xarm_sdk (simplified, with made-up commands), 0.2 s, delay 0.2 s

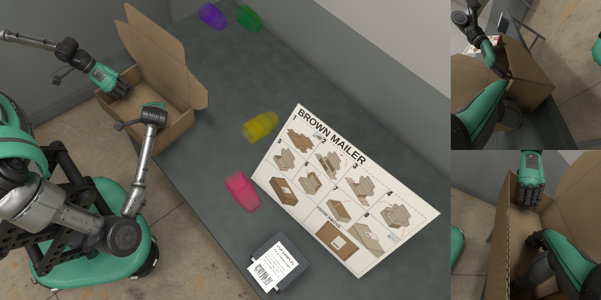R 420 -59 836, 1 0 -100, 35 94 1, 85, tips 14 -3 124, 20 96 125, 3 98 124, -13 97 122, -28 97 106. L 398 134 842, 41 6 -91, -14 99 0, 5, tips 12 -36 123, 20 -56 123, 4 -57 123, -12 -57 121, -27 -85 110. Base. Camera 213 -692 1794, 32 37 -87, 78 -62 2
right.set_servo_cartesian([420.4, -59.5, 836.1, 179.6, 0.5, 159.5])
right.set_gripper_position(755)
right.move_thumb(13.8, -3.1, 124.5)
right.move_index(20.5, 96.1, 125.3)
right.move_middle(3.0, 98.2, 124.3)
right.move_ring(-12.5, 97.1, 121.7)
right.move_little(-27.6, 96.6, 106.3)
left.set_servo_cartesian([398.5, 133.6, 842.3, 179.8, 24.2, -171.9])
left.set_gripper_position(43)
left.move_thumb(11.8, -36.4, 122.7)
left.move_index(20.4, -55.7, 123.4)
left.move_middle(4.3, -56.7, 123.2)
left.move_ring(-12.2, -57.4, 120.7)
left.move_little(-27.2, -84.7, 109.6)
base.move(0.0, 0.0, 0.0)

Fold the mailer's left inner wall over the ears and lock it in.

right.set_servo_cartesian([435.5, -61.5, 831.0, 180.0, -0.2, 158.1])
right.set_gripper_position(733)
right.move_thumb(15.0, -1.8, 124.8)
right.move_index(20.6, 96.0, 125.4)
right.move_middle(3.5, 96.5, 125.4)
right.move_ring(-12.4, 96.9, 121.6)
right.move_little(-27.9, 98.0, 105.4)
left.set_servo_cartesian([425.9, 133.9, 837.5, 179.5, 25.1, -174.0])
left.set_gripper_position(1)
left.move_thumb(19.0, -68.7, 106.6)
left.move_index(20.4, -41.7, 117.3)
left.move_middle(4.3, -50.6, 121.1)
left.move_ring(-12.2, -54.5, 120.1)
left.move_little(-27.0, -84.7, 109.6)
base.move(-0.1, 0.0, 0.0)
